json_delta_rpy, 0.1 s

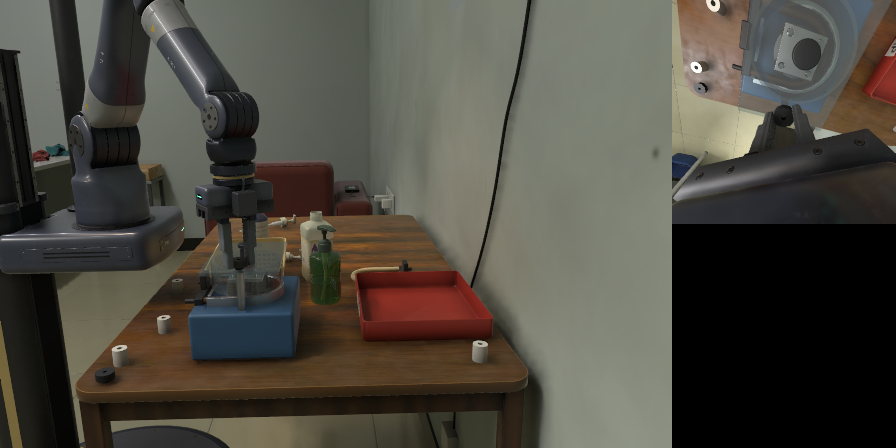R 364 -282 172, 0 0 -100, 84 55 0, 26. Base. Camera 505 -1097 414, 2 97 -23, 100 -2 -2

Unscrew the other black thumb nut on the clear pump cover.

{"arm": {"grip": 0.00}}
